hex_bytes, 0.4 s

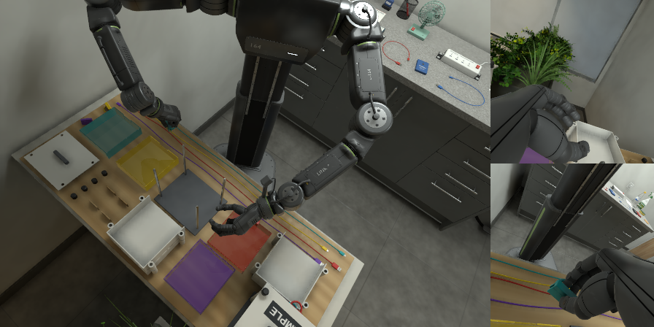R -151 837 634, -9 100 -1, 88 9 47, 7, tips 12 30 104, 20 49 105, 6 49 105, -8 36 48, -19 35 43. L 27 749 277, -86 42 29, 32 0 95, 28, tips 13 -19 104, 20 -59 105, 5 -60 105, -9 -34 55, -18 -33 50. Base. Camera 1010, 12 85 51, 99 -14 0

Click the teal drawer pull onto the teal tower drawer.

C3E5B9A6278678F57BFFF80D8237FE8008008007F77E97F68017F67FF8067FF7FD800800800800800800A61800800800800800800800800800800800800800800800800800800
